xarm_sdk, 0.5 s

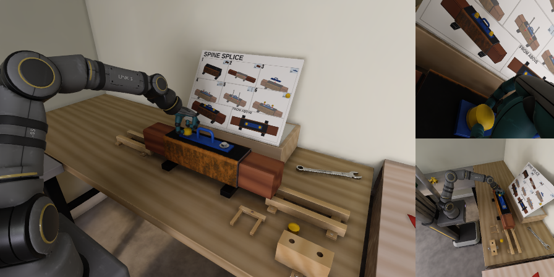R 594 71 957, 0 0 -100, 91 -42 0, 14, tips 14 21 90, 14 57 92, 5 38 53. Base. Camera 18 -418 1348, 72 50 -48, 57 -82 -2
arm.set_servo_cartesian([593.8, 71.0, 956.8, 180.0, 0.0, 65.1])
arm.set_gripper_position(147)
arm.move_thumb(14.3, 20.7, 90.4)
arm.move_index(14.2, 57.1, 91.7)
arm.move_middle(5.4, 37.6, 52.5)
base.move(0.0, 0.0, 0.0)

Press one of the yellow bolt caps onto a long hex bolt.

arm.set_servo_cartesian([594.3, 70.5, 969.0, 180.0, 0.0, 65.1])
arm.set_gripper_position(205)
arm.move_thumb(14.3, 16.3, 90.7)
arm.move_index(14.0, 60.7, 92.0)
arm.move_middle(5.4, 37.6, 52.4)
